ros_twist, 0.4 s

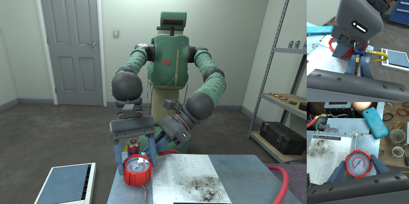R 1204 -205 37, 49 19 -85, 34 -94 -1, 75. L 1133 -175 27, 30 -73 -61, -95 -26 -15, 15. Camera 1543 -185 336, -94 3 -34, 2 100 4

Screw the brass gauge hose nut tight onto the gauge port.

right_twist: {linear: {x: 0.000, y: 0.000, z: 0.001}, angular: {x: 0.00, y: 0.00, z: 0.00}}
right_gripper: {position: 0.065}
left_twist: {linear: {x: -0.007, y: -0.003, z: -0.004}, angular: {x: 0.19, y: -0.66, z: -0.01}}
left_gripper: {position: 0.000}
